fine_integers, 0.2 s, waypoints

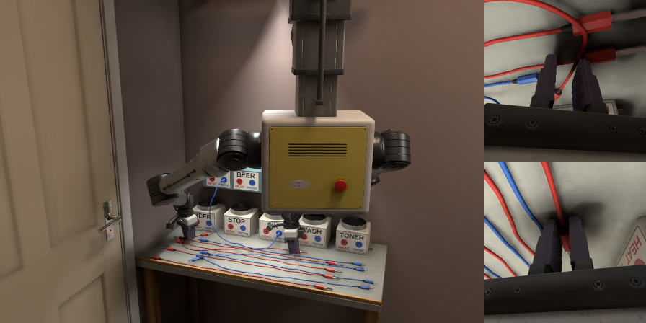R 429 20 15, -3 -12 -99, 97 -24 0, 13. L 524 479 30, 9 -9 -99, 72 70 0, 21. Base. Camera -1231 137 838, 96 6 -26, 6 -100 -1
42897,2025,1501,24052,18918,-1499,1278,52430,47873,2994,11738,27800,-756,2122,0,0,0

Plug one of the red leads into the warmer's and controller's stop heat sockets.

42885,2003,1505,24052,18918,-1494,0,52429,47873,3543,11738,27800,-756,2122,4,-1,-1
